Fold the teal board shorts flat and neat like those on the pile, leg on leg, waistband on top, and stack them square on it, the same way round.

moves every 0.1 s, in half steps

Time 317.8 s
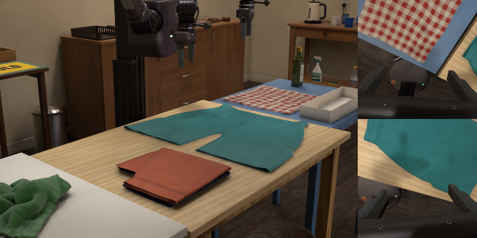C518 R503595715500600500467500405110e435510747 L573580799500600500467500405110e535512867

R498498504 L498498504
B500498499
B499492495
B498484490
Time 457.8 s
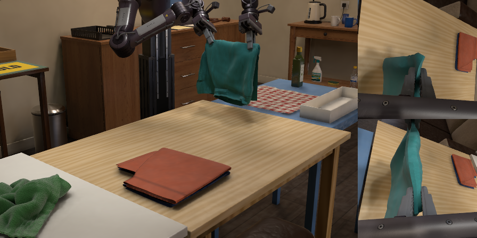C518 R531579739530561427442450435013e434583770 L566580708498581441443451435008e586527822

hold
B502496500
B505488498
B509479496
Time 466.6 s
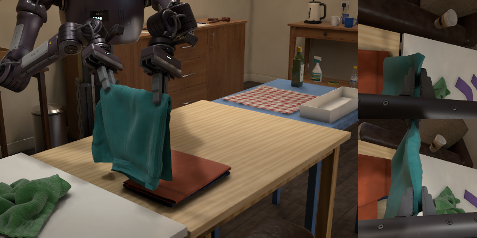C518 R450583562529561426442450436013e360587635 L485583530497580440441450436008e495549649

R502500480500494500500 L510500487500494500500
R503500482500494500500 L508500491500494500500
R503500482 L508498491498494501500
R501500486500496500500 L508498494
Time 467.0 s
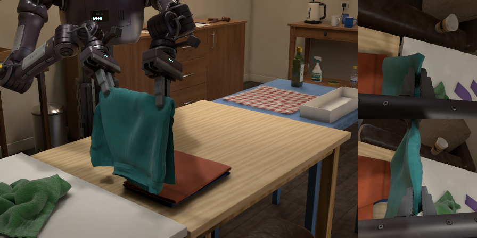C518 R450583557532561428444450434013e363588635 L486584526499580441444450434008e493543647

R502498493 L504498499499498498500
hold
hold
R500496503
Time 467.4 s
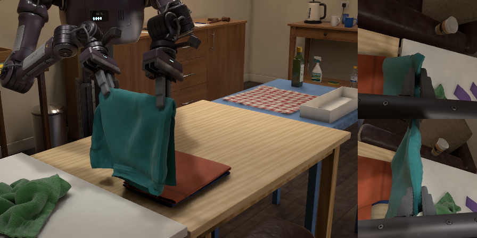C518 R451584555533561428445450433013e364588636 L487584525500580440445450433008e492542647

L501498507
hold
hold
hold
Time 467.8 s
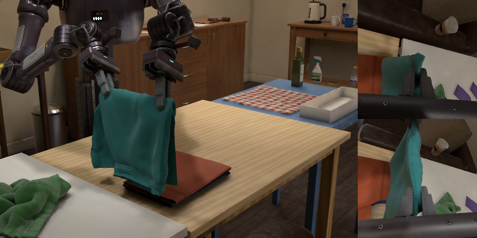C518 R451584555533561428445450433013e364588635 L487584525500580440445450433008e492542647

hold
hold
hold
hold
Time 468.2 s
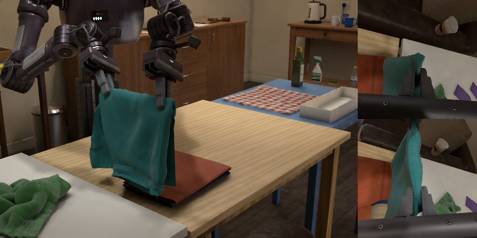C518 R451584555533561428445450433013e364588635 L487584525500580440445450433008e492542647

hold
hold
hold
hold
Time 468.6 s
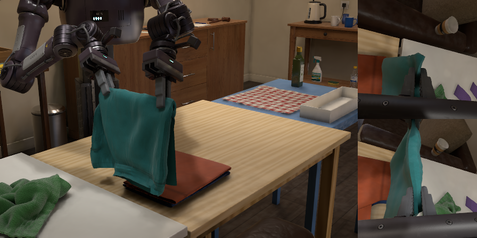C518 R451584555533561428445450433013e364588635 L487584525500580440445450433008e492542647

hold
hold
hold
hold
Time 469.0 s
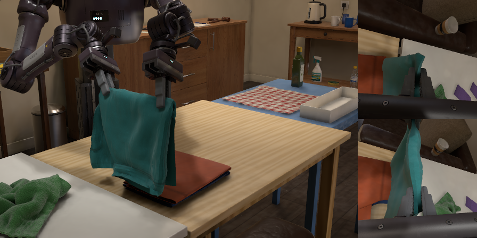C518 R451584555533561428445450433013e364588635 L487584525500580440445450433008e492542647

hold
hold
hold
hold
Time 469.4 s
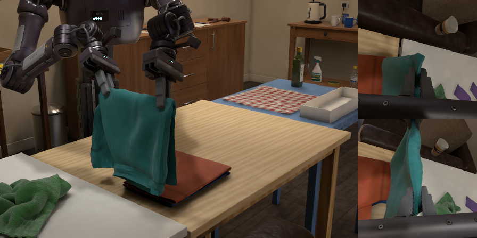C518 R451584555533561428445450433013e364588635 L487584525500580440445450433008e492542647

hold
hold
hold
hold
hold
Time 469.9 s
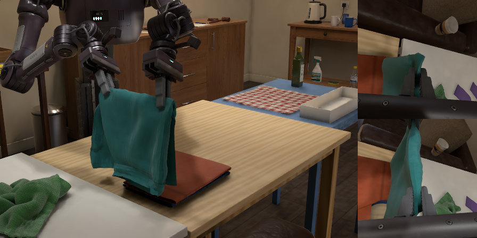C518 R451584555533561428445450433013e364588635 L487584525500580440445450433008e492542647

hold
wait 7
R501504504498500501500 L502504509500500503500
R502512506 L503512510
R502518506497500503500 L505518512497500503500
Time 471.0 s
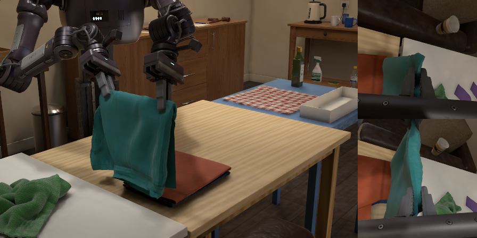C518 R451586555532561428446450433013e362587635 L487586525499580440445449433008e492542647

R505522509497500503500 L503520513
R506522510497500503500 L505522515497500503500
R506522510496500501500 L506522516497500503500
R508522512496500501500 L510522518497500503500
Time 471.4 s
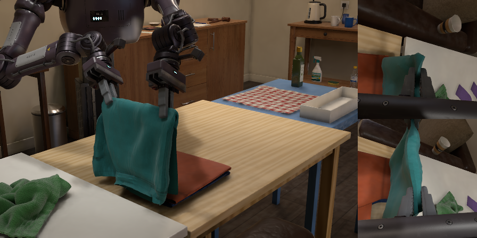C518 R452591557531560426446447435013e355583631 L488592527498579438446447434008e495549649

R510524515497500503500 L510522518497500503500
R513522518497500503500 L513522521497500503500
R515522521497500503500 L514520522497500503500
R515518521 L517518523
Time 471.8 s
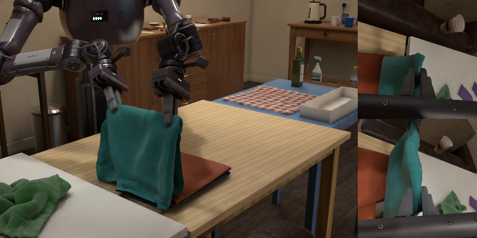C518 R455597560530559425447445436013e352578627 L491597531496577437447445436008e498557653

R514516522497500503500 L515516524497500503500
R515514524 L515514524
R515512521498500501500 L514512522
R514508520498500501500 L514508520498500501500e516506510
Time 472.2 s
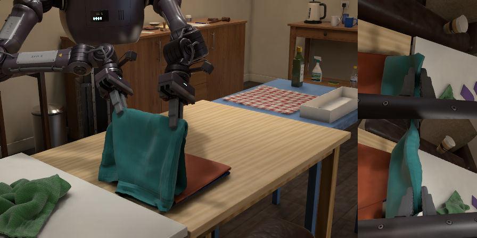C518 R458600564529558424448443436013e353575623 L494600535496577436448443436008e501563658

R511506517 L511506517
R506502510 L508502512500500503500
hold
hold
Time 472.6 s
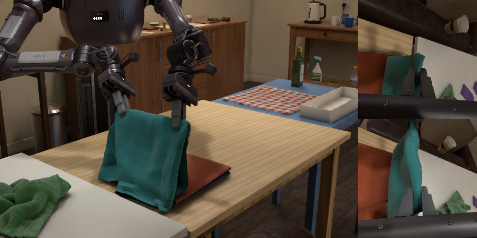C518 R459601565529558424448443437013e354574622 L495601536494576436448443436008e503564659

hold
R501498504
hold
hold
hold
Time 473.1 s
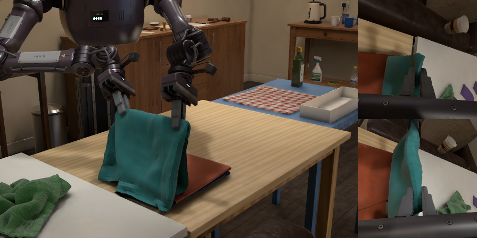C518 R459601566529558424448443437013e354574622 L495601536494576436448443436008e503564659

hold
hold
R505504509498500501500 L505502509497500500500
R510508515497500503500 L510508515
R513510518497500503500 L514512520497498503500
